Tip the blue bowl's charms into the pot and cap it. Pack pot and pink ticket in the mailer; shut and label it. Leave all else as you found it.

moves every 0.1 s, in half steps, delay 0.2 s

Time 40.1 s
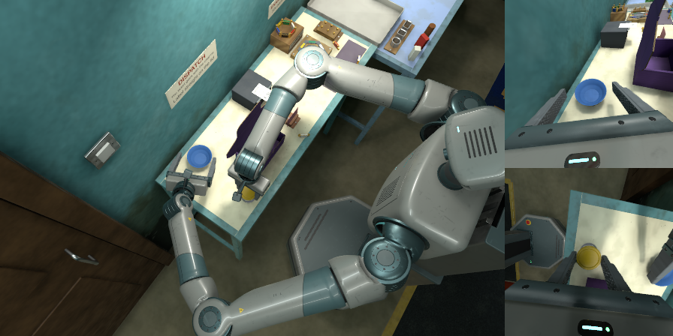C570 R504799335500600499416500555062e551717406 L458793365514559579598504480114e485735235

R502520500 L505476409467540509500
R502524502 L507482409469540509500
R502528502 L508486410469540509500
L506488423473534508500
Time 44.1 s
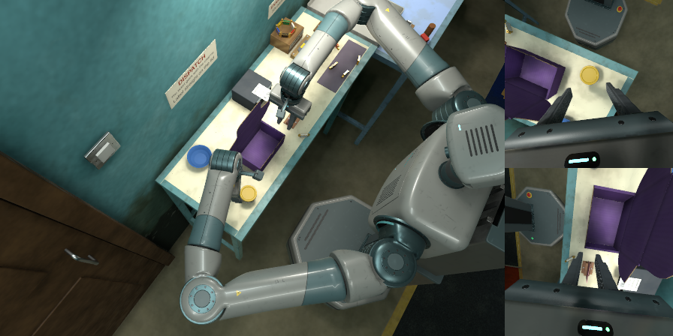C570 R538780395500600499418500557031e596704458 L498785336511599505490507401085e480713248

R535540562 L520530498495528513500
R522530534 L510520498498518509500
R509516514
hold
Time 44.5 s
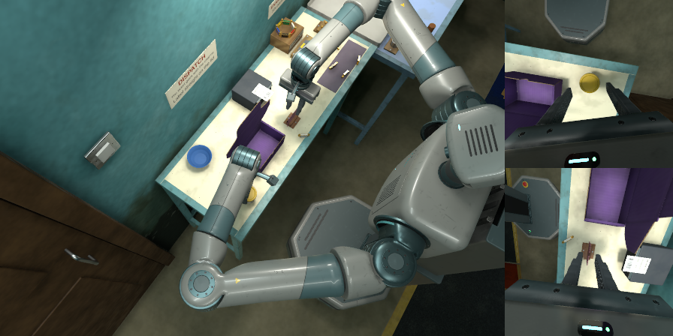C570 R546785411500600500418500558031e611708466 L504790336502600500469501405085e479714254

hold
hold
hold
hold
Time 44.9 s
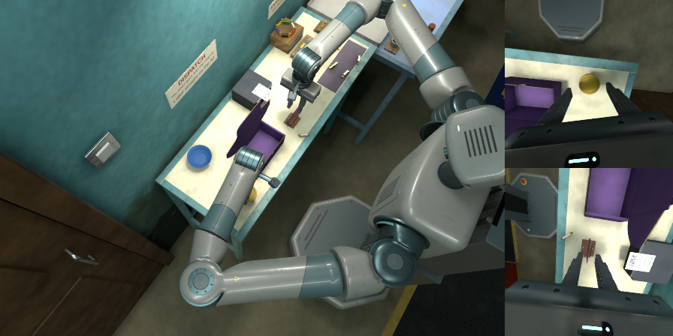C570 R547787413500600500418500558031e613709466 L504791336500600500465500406085e479715255

R502498498 L502500498
R501498496 L504500497
hold
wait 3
R502518500 L502518498
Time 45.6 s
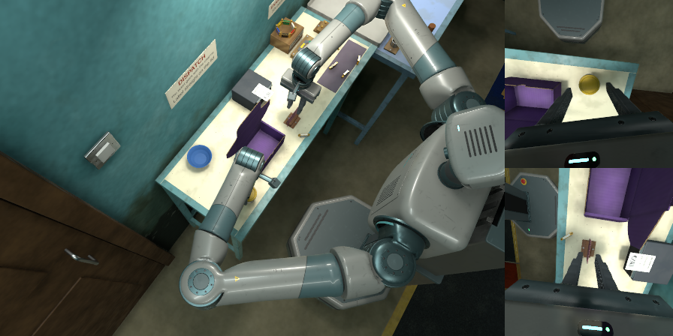C570 R547787413500600500418500558031e612709466 L505792335500600500465500406085e479715255

R502536500 L502538498
R502550500500502498500 L502548498500498500500
R500550500 L500544498
R502542500 L500532498
R502534500 L502526498
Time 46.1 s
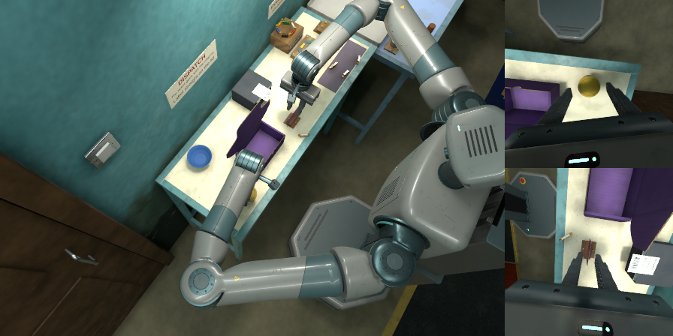C570 R547793413501600500419500558031e611713466 L505797335500600500466500406085e479719255

hold
R502510500
hold
L502500500
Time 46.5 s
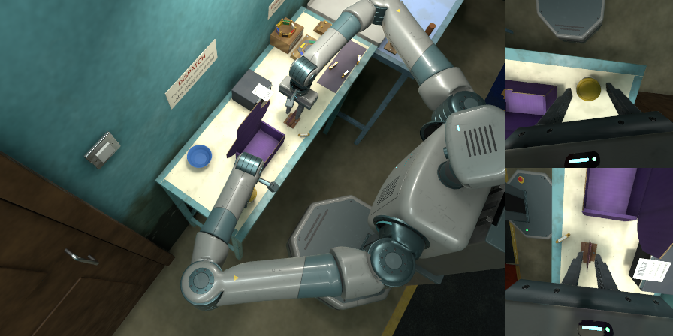C570 R547798413501600500419501558031e611715466 L504801335500600500466500406085e479721255

R502500500500500502470 L502500500500500500462
hold
hold
R502498500500500500500
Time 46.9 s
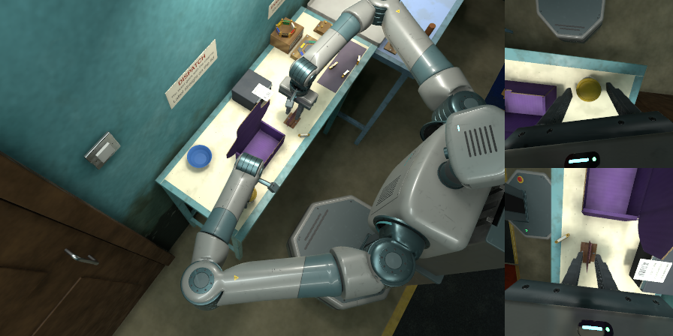C570 R547798413501600500419501558024e611716466 L504802335500600500466500406081e479721255

hold
hold
R502474498
R500450498
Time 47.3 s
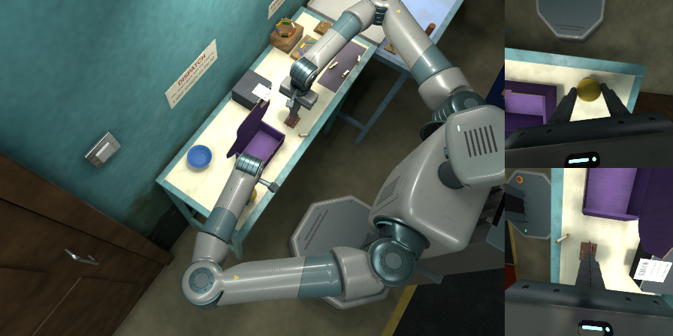C570 R547799413500600500419500558001e612716466 L504802335500600500466500406061e479721255

R492428491505500505500e493454497
R484420481509500512500
R465424460515500521500
R447434442521498530500
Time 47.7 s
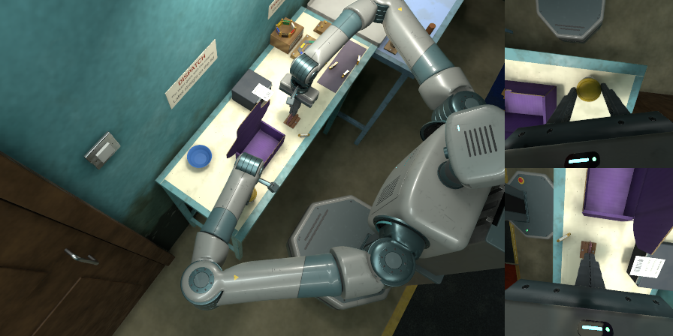C570 R547791412499600501419499558001e611710466 L504802335500600500466500406061e479721255

R432446428526498535500
R424456420526498537500
R419468417527500539500e390480431
R419480417527500539500e386488422
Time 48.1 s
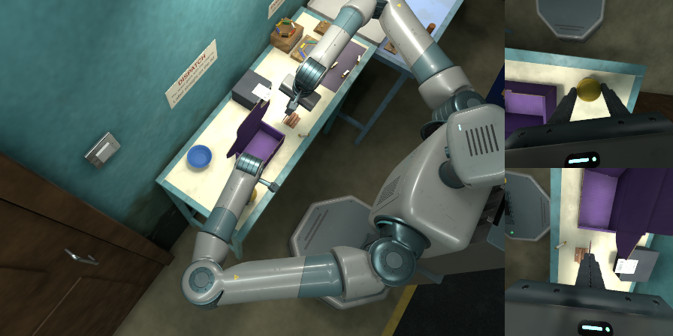C570 R540782405486598511420482557001e604705462 L505802335500600500466500406061e479721255

R420504423527500541500e386506416
R424526430527498539500 L502498500
R438556448521498530500
R452578467515498521500
